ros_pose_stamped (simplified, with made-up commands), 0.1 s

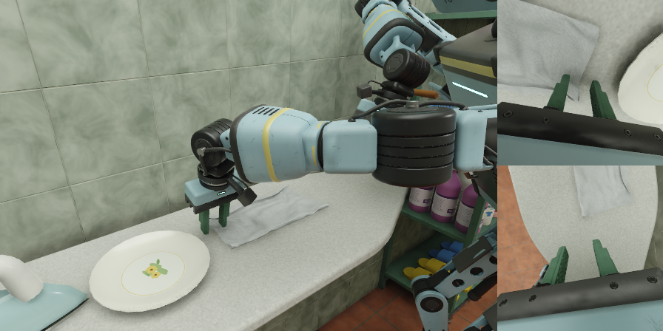R 379 65 1008, 36 18 -92, 70 -70 14, 40. L 698 237 902, 16 -18 -97, 70 71 -2, 33. Camera 504 785 1287, 18 -90 -40, -98 -19 -3
right_pose: {position: {x: 0.3786, y: 0.0653, z: 1.0077}, orientation: {x: -0.898, y: -0.390, z: -0.204, w: 0.012}}
right_gripper: {position: 0.0399}
left_pose: {position: {x: 0.6976, y: 0.2366, z: 0.9023}, orientation: {x: 0.376, y: 0.919, z: -0.053, w: 0.107}}
left_gripper: {position: 0.0334}

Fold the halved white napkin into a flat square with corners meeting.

right_pose: {position: {x: 0.3785, y: 0.0654, z: 1.0077}, orientation: {x: -0.898, y: -0.390, z: -0.205, w: 0.012}}
left_pose: {position: {x: 0.6970, y: 0.2367, z: 0.8911}, orientation: {x: 0.376, y: 0.919, z: -0.050, w: 0.109}}
left_gripper: {position: 0.0374}
